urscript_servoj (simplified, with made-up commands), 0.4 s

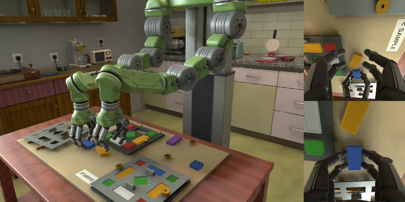R joints -6 25 49 18 36 -111 35, 630 -143 28, 0 0 -100, 99 11 0, 33, tips 18 -24 147, 18 24 147, -18 24 147, -18 -24 147. L joints -13 38 21 45 60 -132 -117, 624 16 76, -6 -19 -98, 100 -4 -5, 46, tips 19 31 147, 18 -31 146, -18 -30 146, -18 30 146. Torso joints 663. Base. Camera 1101 660 480, -71 -64 -30, -66 75 -3
right: servoj([-0.0982, 0.4372, 0.8534, 0.3084, 0.6325, -1.9406, 0.6145])
right: rq_move(189)
right: set_thumb([0.018, -0.024, 0.147])
right: set_index([0.018, 0.024, 0.147])
right: set_middle([-0.018, 0.024, 0.147])
right: set_ring([-0.018, -0.024, 0.147])
left: servoj([-0.2351, 0.6672, 0.3583, 0.7936, 1.0503, -2.3026, -2.0505])
left: rq_move(162)
left: set_thumb([0.019, 0.031, 0.147])
left: set_index([0.018, -0.031, 0.146])
left: set_middle([-0.018, -0.030, 0.146])
left: set_ring([-0.018, 0.030, 0.146])
set_torso([0.663])
set_base([0.000, 0.000, 0.0000])

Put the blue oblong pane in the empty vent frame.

right: servoj([-0.0979, 0.4316, 0.8698, 0.3063, 0.6394, -1.9541, 0.6210])
right: rq_move(224)
right: set_thumb([0.018, -0.015, 0.143])
right: set_index([0.018, 0.009, 0.141])
right: set_middle([-0.018, 0.008, 0.141])
right: set_ring([-0.018, -0.009, 0.141])
left: servoj([-0.2351, 0.6667, 0.3589, 0.7937, 1.0510, -2.3034, -2.0499])
left: set_index([0.018, -0.031, 0.147])
set_base([0.000, 0.000, 0.0001])
